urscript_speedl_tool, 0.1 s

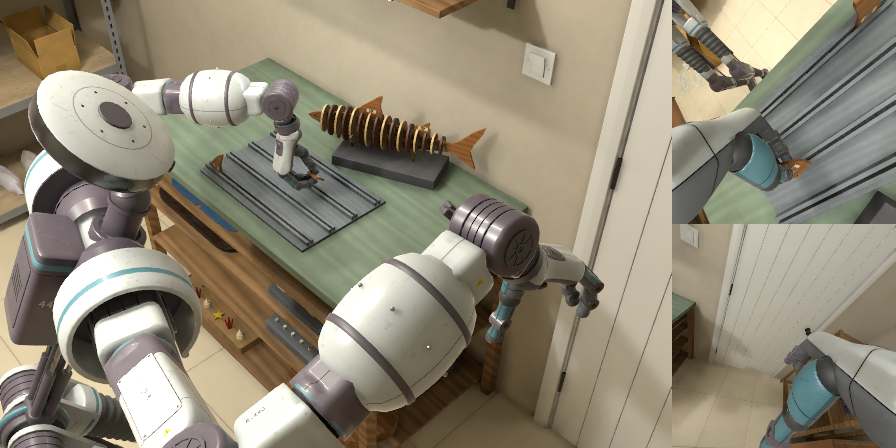R 269 844 762, 0 100 0, 91 0 41, 119, tips 21 -14 152, 30 130 154, 6 130 155. L -104 1263 1674, 62 74 27, 53 -65 55, 1, tips 22 -49 153, 30 -69 154, 6 -71 154. Base. Camera 1360, -2 65 76, 100 3 0

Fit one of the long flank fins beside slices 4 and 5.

speedl(in_tool([0.000, 0.000, 0.000, 0.00, 0.00, 0.00]), a=5) # right
rq_move(0) # right
set_thumb([0.000, 0.000, 0.000]) # right
set_index([0.000, 0.000, 0.000]) # right
set_middle([0.000, 0.000, 0.000]) # right
speedl(in_tool([0.024, 0.066, 0.061, -0.72, 0.15, 0.13]), a=5) # left
rq_move(255) # left
set_thumb([0.000, 0.000, 0.000]) # left
set_index([0.000, 0.000, 0.000]) # left
set_middle([0.000, 0.000, 0.000]) # left
set_base([0.000, 0.000, 0.00])
